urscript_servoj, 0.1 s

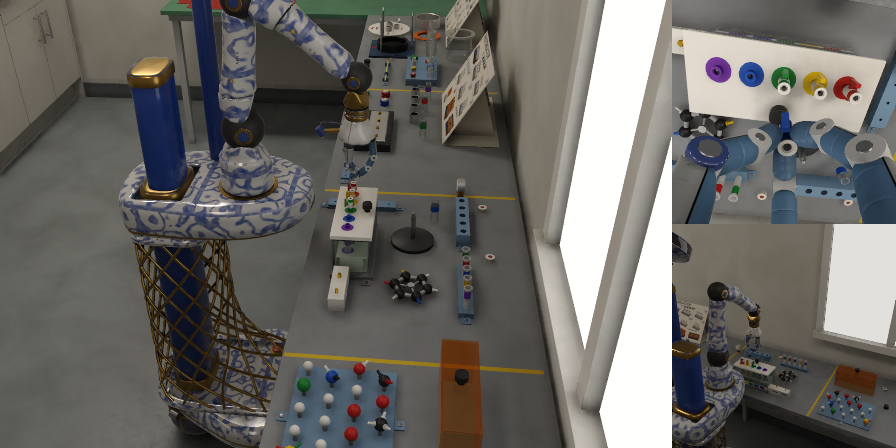R joints -15 -2 -21 131 0 51 -75, 355 -34 254, 0 1 -100, 36 93 1, 8, tips 0 -10 147, 12 7 146, -10 6 147. Torso joints 583. Base. Camera 520 -1665 1173, -11 83 -55, 99 12 -1
servoj([-0.2539, -0.0382, -0.3692, 2.2876, -0.0039, 0.8937, -1.3153])
rq_move(241)
set_thumb([0.000, -0.010, 0.147])
set_index([0.012, 0.007, 0.146])
set_middle([-0.010, 0.006, 0.147])
set_torso([0.583])
set_base([0.000, 0.000, 0.0000])

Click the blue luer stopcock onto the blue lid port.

servoj([-0.1931, -0.0238, -0.4236, 2.3129, -0.0173, 0.8604, -1.2904])
rq_move(255)
set_thumb([0.000, 0.002, 0.141])
set_index([-0.002, -0.001, 0.139])
set_middle([0.003, -0.002, 0.139])
